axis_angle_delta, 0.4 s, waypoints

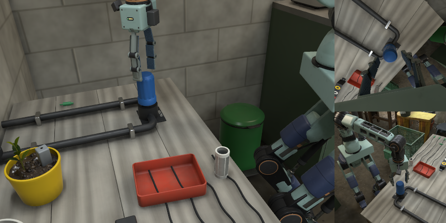R 614 83 163, -1 -1 -100, -36 -93 1, 76. Base. Camera 500 890 497, 6 -86 -51, -100 -4 -5

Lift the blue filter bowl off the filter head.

position: 0.0 -0.1 -4.4
